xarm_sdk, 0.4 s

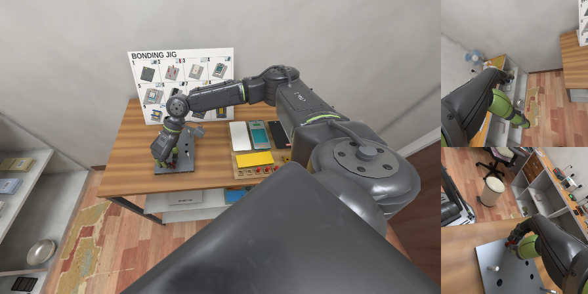R 411 -65 54, 0 -1 -100, -23 97 0, 3, tips 15 38 124, 24 56 125, 6 56 126, -10 42 57, -22 42 51. L 402 370 478, 0 0 -100, -100 0 0, 96, tips 15 12 123, 21 -106 124, 4 -106 125, -13 -107 122, -28 -104 102. Base. Head -37 56. Camera 80 -41 581, 45 -33 -83, -60 -80 0
right.set_servo_cartesian([410.8, -64.7, 54.0, -179.7, -0.2, -166.8])
right.set_gripper_position(28)
right.move_thumb(15.2, 37.7, 124.3)
right.move_index(23.8, 55.7, 125.0)
right.move_middle(6.1, 56.1, 125.6)
right.move_ring(-10.4, 42.3, 56.7)
right.move_little(-22.0, 42.2, 51.3)
left.set_servo_cartesian([402.3, 369.8, 477.8, 179.8, 0.0, -90.0])
left.set_gripper_position(850)
left.move_thumb(15.1, 12.0, 123.1)
left.move_index(21.1, -105.6, 124.2)
left.move_middle(4.0, -106.2, 125.3)
left.move_ring(-12.5, -106.9, 121.5)
left.move_little(-28.1, -104.4, 102.2)
base.move(0.0, 0.0, 0.0)
head.move(-36.5, 56.2)

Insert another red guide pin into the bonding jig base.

right.set_servo_cartesian([410.8, -65.0, 43.9, -179.7, -0.2, -166.8])
right.set_gripper_position(0)
right.move_thumb(15.0, 45.6, 121.7)
right.move_index(22.8, 52.5, 124.4)
right.move_middle(5.8, 51.7, 123.6)
right.move_ring(-10.6, 42.5, 56.6)
right.move_little(-21.6, 42.2, 51.2)
left.set_servo_cartesian([402.1, 369.6, 477.9, 179.9, 0.0, -90.0])
